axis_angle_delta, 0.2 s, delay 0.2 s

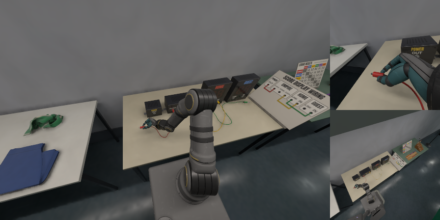R 457 182 100, -3 83 -55, 100 -3 -9, 4, tips 13 26 104, 13 48 106, 6 38 53. Base. Head -14 49. Camera 15 140 758, 64 -16 -76, -24 -97 0

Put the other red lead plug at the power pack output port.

position: 2.8 -2.0 0.0; rotation: -0.07 0.02 -1.00 21.3; gripper: 0.0; thumb: 0.2 1.4 -0.4; index: 0.2 -1.3 -0.5; middle: 0.0 0.0 0.0
head: 0.1 0.0
